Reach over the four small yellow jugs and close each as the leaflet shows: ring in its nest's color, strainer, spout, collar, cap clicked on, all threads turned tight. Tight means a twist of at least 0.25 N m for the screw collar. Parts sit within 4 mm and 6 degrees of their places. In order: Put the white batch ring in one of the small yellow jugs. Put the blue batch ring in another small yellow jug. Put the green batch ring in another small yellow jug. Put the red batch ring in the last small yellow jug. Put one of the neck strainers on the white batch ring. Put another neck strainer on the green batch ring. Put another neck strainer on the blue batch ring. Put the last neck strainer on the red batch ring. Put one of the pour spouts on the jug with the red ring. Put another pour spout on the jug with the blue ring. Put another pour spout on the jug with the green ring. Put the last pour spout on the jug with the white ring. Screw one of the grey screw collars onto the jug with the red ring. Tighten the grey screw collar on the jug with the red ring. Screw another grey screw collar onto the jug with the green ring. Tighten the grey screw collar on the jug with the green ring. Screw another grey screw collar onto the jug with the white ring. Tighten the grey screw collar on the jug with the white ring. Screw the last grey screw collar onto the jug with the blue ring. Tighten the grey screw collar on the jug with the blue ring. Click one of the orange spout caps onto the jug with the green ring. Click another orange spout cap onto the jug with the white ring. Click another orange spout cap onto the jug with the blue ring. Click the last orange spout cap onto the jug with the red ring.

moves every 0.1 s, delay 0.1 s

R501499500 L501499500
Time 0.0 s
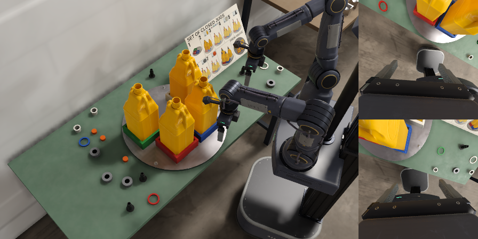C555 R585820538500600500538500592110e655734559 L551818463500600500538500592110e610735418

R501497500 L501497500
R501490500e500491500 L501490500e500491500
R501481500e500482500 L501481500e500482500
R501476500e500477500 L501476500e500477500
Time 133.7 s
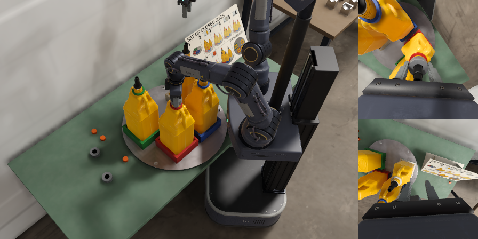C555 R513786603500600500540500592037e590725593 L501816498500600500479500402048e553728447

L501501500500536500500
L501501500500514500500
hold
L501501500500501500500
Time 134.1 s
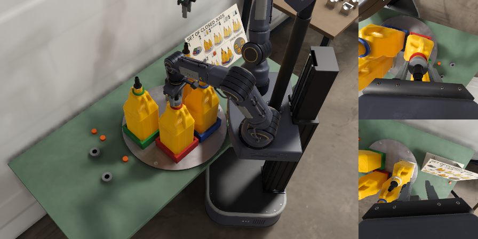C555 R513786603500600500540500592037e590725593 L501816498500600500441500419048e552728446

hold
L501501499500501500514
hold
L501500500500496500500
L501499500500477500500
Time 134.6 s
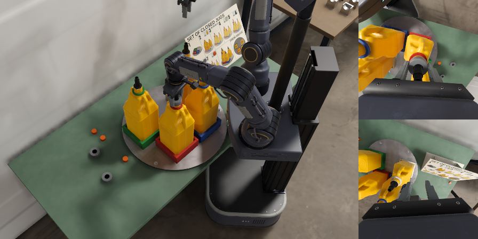C555 R513786603500600500540500592037e590725593 L501816498500600500441500420048e552728446

L501499500500456500500
L501499499500445500500
L502499499500444500500e508495510
L501499499500442501500
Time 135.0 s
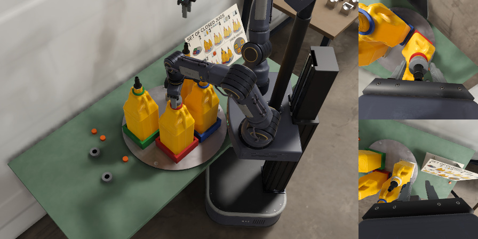C555 R513786603500600500540500592037e590725593 L501816498500600500498500400062e554727449

L501499500500443501500
L501500499500443500500
L501500499500442500500
L501500499500442500500
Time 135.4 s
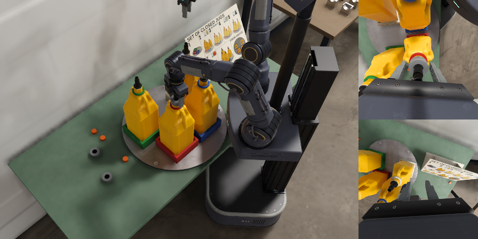C555 R513786603500600500540500592037e590725593 L501816498500600500572500430062e556725452

L501499500500443500500
L501499500500443500500
L501499499500442500500
L501500499500442500500
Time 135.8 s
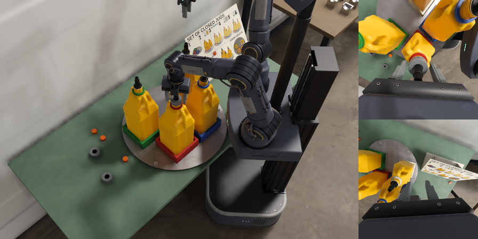C555 R513786603500600500540500592037e590725593 L501816498500600500600500504062e558724456

L501500499500442500500e507497512
L501500499500443500500
L501499499500442500500
L501500499500443500500
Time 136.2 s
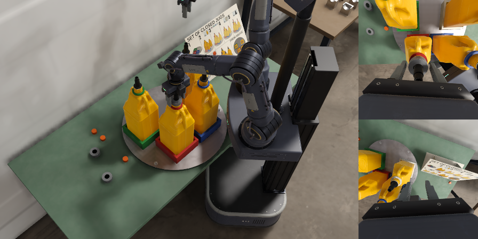C555 R513786603500600500540500592037e590725593 L501816498500600500564500577062e561723460

L501500500500443500500
L501500500500443500500
L501499499500442501500
L501499499500443501500e508498516
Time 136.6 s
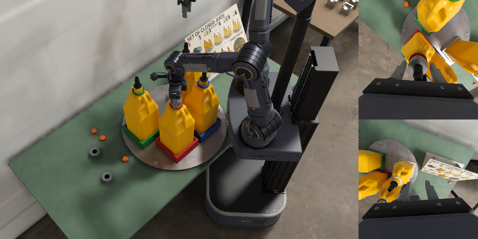C555 R513786603500600500540500592037e590725593 L501816498500600500489500599062e563723465

L502499499500442500500
L501499499500443500500
L501500499500443500500
L501500499500442500500
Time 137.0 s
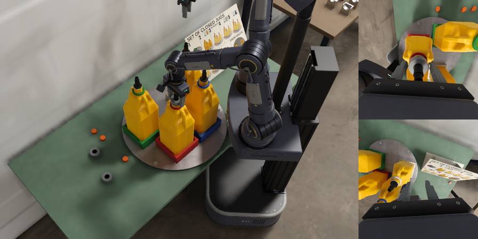C555 R513786603500600500540500592037e590725593 L501816498500600500420500560062e566722472

L501499499500442500500
L501499499500442501500e509503523
L501500499500443501500
L501500499500442500500
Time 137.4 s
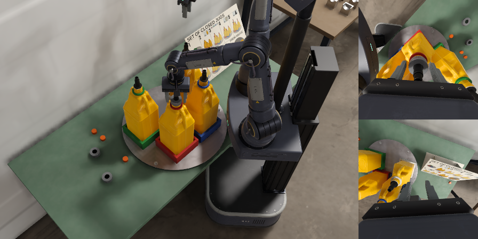C555 R513786603500600500540500592037e590725593 L501816498500600500402500481062e570723481

L501500499500443500500
L501499499500442500500
L502499499500447500500e509510530
L501499499500465501500
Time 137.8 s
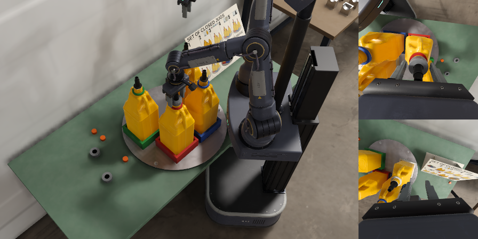C555 R513786603500600500540500592037e590725593 L501816498500600500454500411062e573726491

hold
hold
hold
hold
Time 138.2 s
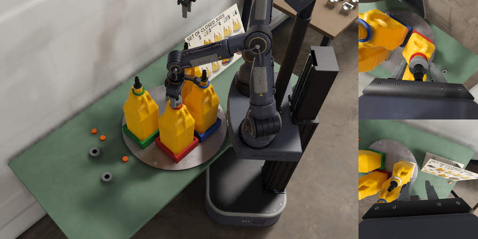C555 R513786603500600500540500592037e590725593 L501816498500600500465500406062e574727494

L501500499500500500460
L501500499500500500460
L501500499500500500460
L501499499500500500460
L501499499501500500490
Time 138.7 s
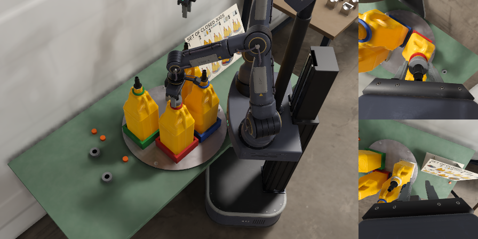C555 R513786603500600500540500592037e590725593 L501816498500600500465499406049e574727494

L501499499501500500490
L501499499500504500490
L501500499500523500500
L501500499500544500500
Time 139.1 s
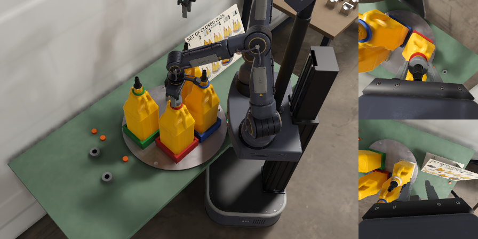C555 R513786603500600500540500592037e590725593 L501816498500600500460500408049e573727492

L501500499500554500500
L501501499500557500500
L501501499500558500500
L501501499500559500500
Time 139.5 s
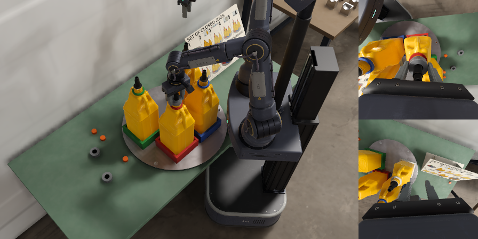C555 R513786603500600500540500592037e590725593 L501817498500600500408500462049e570724481

L501501499500557500500
L501501499500558500500
L501501499500558500500
L501501499500558500500e493499486
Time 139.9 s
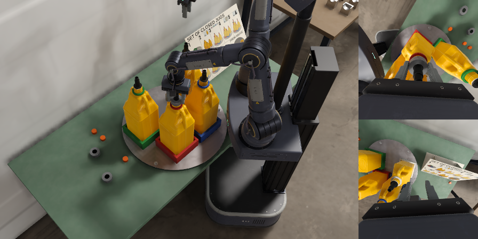C555 R513786603500600500540500592037e590725593 L501817498500600500409500541049e566723472

L501501499500557500500
L501501499500557500500
L501501499500557500500
L501501499500558500500
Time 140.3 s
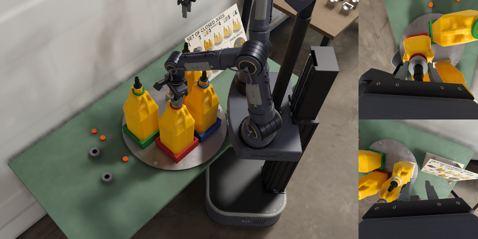C555 R513786603500600500540500592037e590725593 L501817498500600500468500595049e563723466

L501501499500557500500
L501501499500557500500
L502501499500558500500
L502501500500557500500
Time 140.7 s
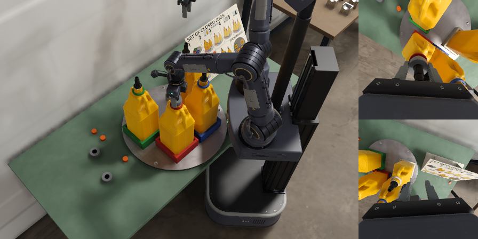C555 R513786603500600500540500592037e590725593 L501817498500600500548500588049e561723460

L501501500500557500500
L501501499500558500500
L501501499500557500500e496502493
L501501499500558500500
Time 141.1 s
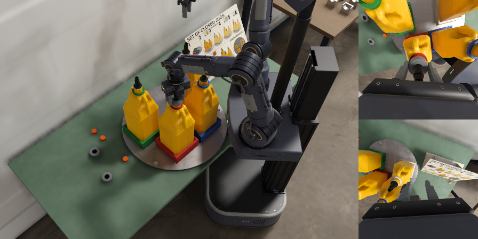C555 R513786603500600500540500592037e590725593 L501817498500600500597500525049e558724456

L501501500500558500500
L501501500500558500500
L501501499500557500500
L501501499500557500500
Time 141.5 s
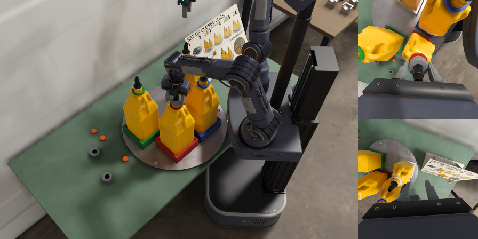C555 R513786603500600500540500592037e590725593 L501817498500600500585500447049e556726453

L501501499500558500500
L501501499500557500500
L501501499500557500500
L501501500500557500500
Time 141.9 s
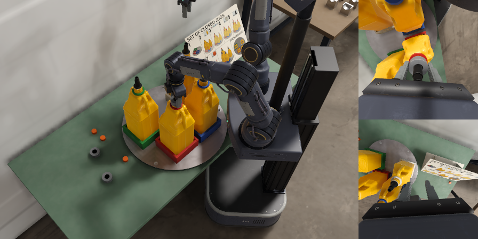C555 R513786603500600500540500592037e590725593 L501817498500600500518500402049e554727449

L501501500500557500500e495503494
L501501499500554500500
L501501499500536500500
hold
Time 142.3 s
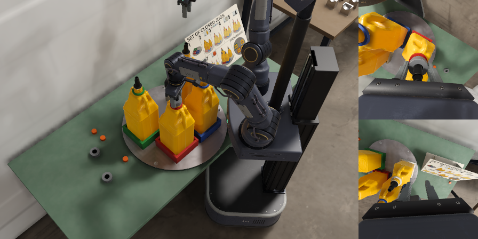C555 R513786603500600500540500592037e590725593 L501818498500600500446500416049e552728446

L501500499500504500500
hold
L501500499500502500517
hold
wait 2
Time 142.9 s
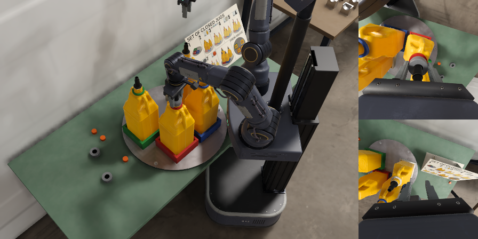C555 R513786603500600500540500592037e590725593 L501818498500600500442500419049e552728446

hold
hold
hold
hold
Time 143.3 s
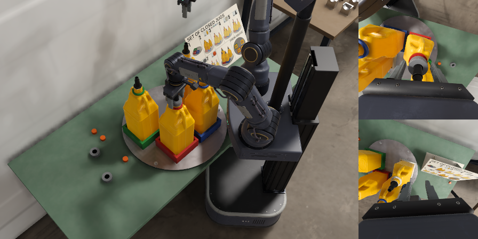C555 R513786603500600500540500592037e590725593 L501818498500600500441500419066e552729446

L501500500500479500500
L501500500500457500500
L501499500500445500500
L502499499500444500500
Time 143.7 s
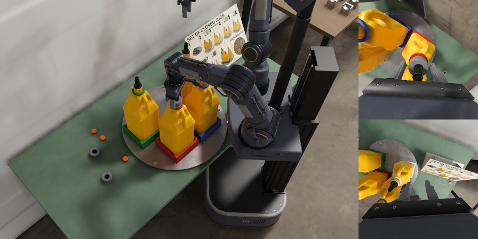C555 R513786603500600500540500592037e590725593 L501818498500600500486500401066e553728448

L502499499500445501500
L501499499500446501500
L501499500500445500500e506496511
L501499500500445500500
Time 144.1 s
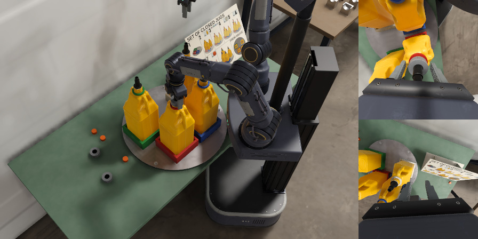C555 R513786603500600500540500592037e590725593 L501818498500600500559500419066e555726451

L501499500500444500500
L501498499500447500500
L501488499500462500500
L501476499500477500500
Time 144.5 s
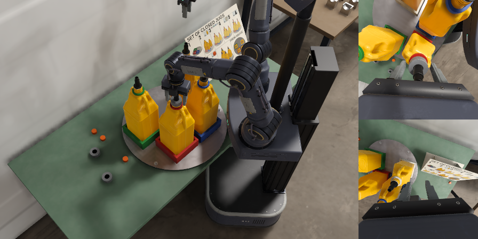C555 R513786603500600500540500592037e590725593 L501816498500600500597500477066e558725454

L501463499500484500500
L501456498500485500503
L498455492500485500500
L494458484500484500500
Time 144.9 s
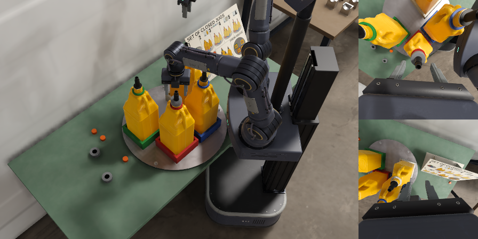C555 R513786603500600500540500592037e590725593 L501800497500600500600500499069e563723452

L489465473500484500500
L487473465500484500500
L485480460500484500500
L485485461500484500500
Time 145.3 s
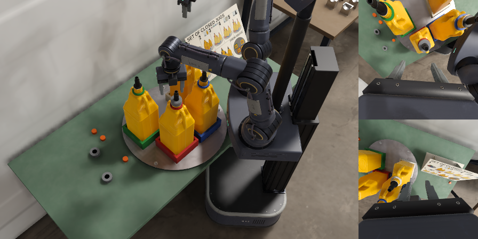C555 R513786603500600500540500592037e590725593 L496788484500600500597500523069e565723448

L488493467500486500500
L492499476500489500500
L496501487500494500500
hold
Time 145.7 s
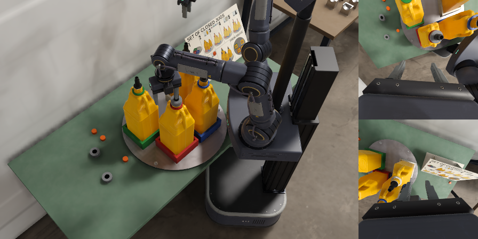C555 R513786603500600500540500592037e590725593 L491786474500600501593500538069e565723446

hold
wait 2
B500500499
B501505491
B503515476
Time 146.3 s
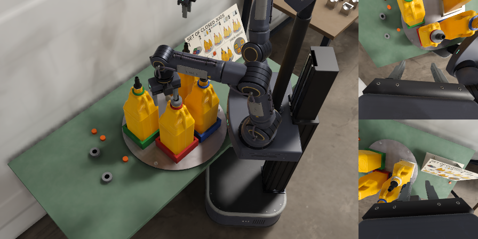C555 R513786603500600500540500592037e591725592 L491786474500600500593500538069e564723446

B505525459
B507533445
B509539434
B510542430
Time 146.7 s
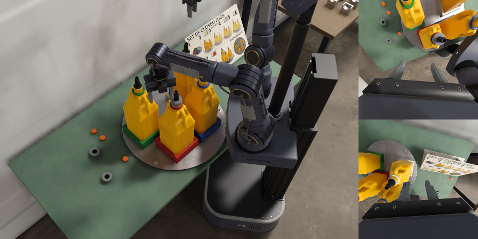C555 R522786603500600500551500586037e599725581 L485786478500600500597500526069e552723440

B510542431
B509538436
B508532446
B505523461
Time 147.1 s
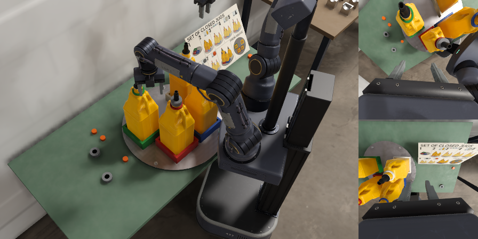C555 R536786601500600500567500575037e607725566 L475786485500600500600499507069e535723436

B503513477
B502506488
B505509483
B509518466
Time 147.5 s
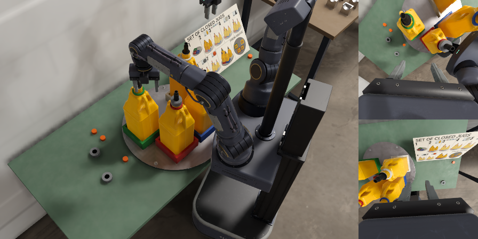C555 R541786600500600500571500570037e609725561 L473786489500600500600500500069e529723436

B514527450
B517532439
B520535432
B520536430
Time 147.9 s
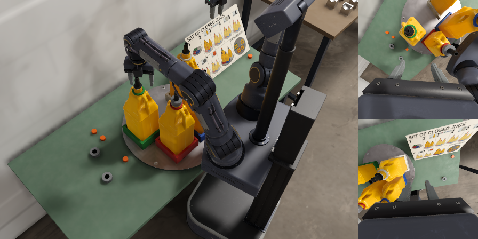C555 R549786599500600500581500559037e611725549 L465786499500600500599500485069e511723439

L501499500 B519534435
B516529443
B512522457
L503499500500500501500 B507515472
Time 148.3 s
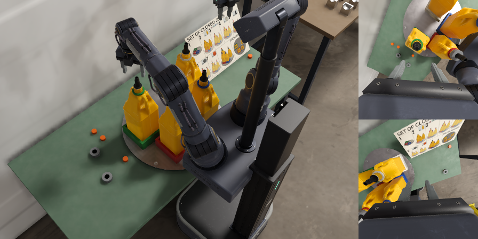C555 R558786596500600500590500543037e610725537 L457786512501600500595500468069e494723444

L502499499
hold
hold
hold
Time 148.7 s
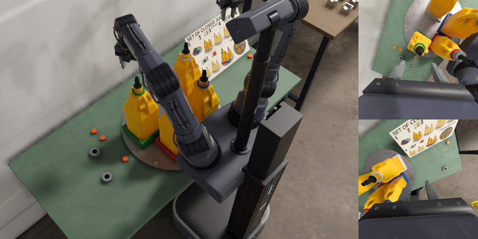C555 R560786595500600500591500540037e610725535 L457786515500600500594500465069e492723445

hold
hold
hold
hold
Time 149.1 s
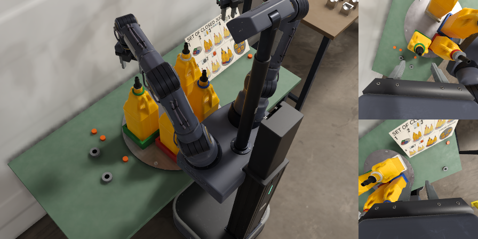C555 R560786596500600500591500541037e610725535 L457786515500600500594500465069e492723445

R507509499500495500532 L493506493500494500500
R515519500500491500500 L484513486500489500500
R524530500500488500500 L474520479500485500500
R529535501500486500500 L468525478500483500500
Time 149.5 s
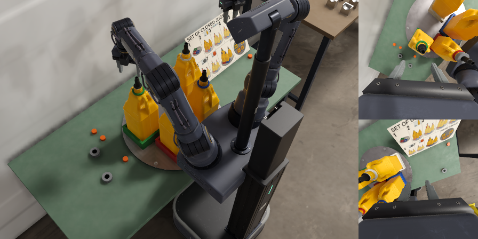C555 R565793596500600499587500550052e611725533 L451791510500600500597500477069e492724444

R533540501500485500500 L464534481500482500500
R534540501500486500500 L465541487500483500500
R535542501500486500500 L468548492500483500500
R534542501501486500500 L471550495500482501500
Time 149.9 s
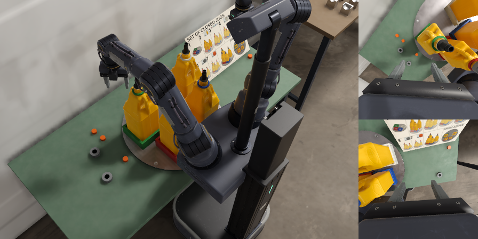C555 R579810597500600499574501567069e611724531 L437807505501600500600499502069e486726448

R533542501501486500500 L474551496501483501500
R532542501500486500500 L475552496501483501500
R532543501500485500500 L475552494500483500500
R531544501501485500500 L475552493500483500500
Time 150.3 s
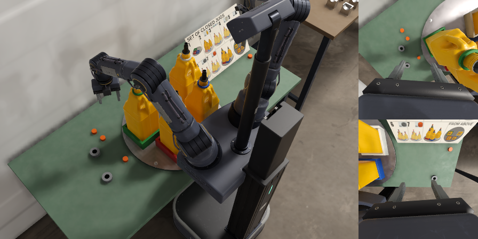C555 R592828598500600499559501581069e611726536 L426829503500600500596500527069e477732458

R531543501501486500500 L474551491501483501500
R532543500500486500500 L474551489501482501500
R533542501500486500500 L475550488500483501500
R533542501500486500500 L475550486500483500500
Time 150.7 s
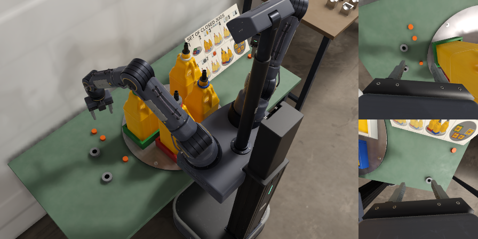C555 R605846599499600499541501591069e614730547 L415851499500600500587500550069e467743466

R534542501501486499500e517520526 L474549484501483500500e474533515
R533541501501486499500 L474549482501483501500e474535512
R534541501501486500500 L475550481500483501500
R534540502500486500500 L477548482500483501500
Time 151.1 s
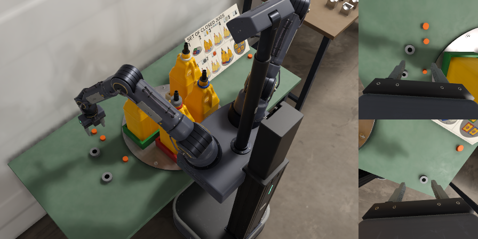C555 R618864600500600500522500597069e621740557 L405871492500600500572500570069e456757471

R534542501500486500500 L482543485500482500500
R531541501501486500500 L488534490501484500500
R525538501501486500500 L494523494501488501500
R518533500501486500500 L498513497500493501500
